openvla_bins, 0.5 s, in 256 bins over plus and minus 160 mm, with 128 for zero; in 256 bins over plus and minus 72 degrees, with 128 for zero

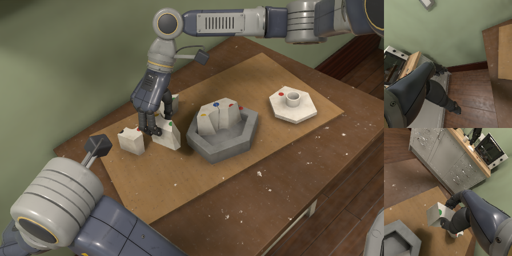R -74 -8 842, 13 67 73, -57 65 -50, 29, tips 15 24 124, 23 67 125, 6 68 126, -10 42 56, -22 42 51. L -204 185 543, 14 68 72, 93 15 -33, 96, tips 15 12 123, 21 -106 124, 4 -106 125, -13 -107 122, -28 -104 102. Base. Camera 755, -14 -68 -72

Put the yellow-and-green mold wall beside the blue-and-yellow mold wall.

200 92 146 132 150 151 38 128 128 128 128 128 128 128 128 128 128 128 128 128 128 128 128 128 128 128 128 128 255 128 128 128 128 128 128 128 128 128 128 128 128 128 128 128 128 128 128
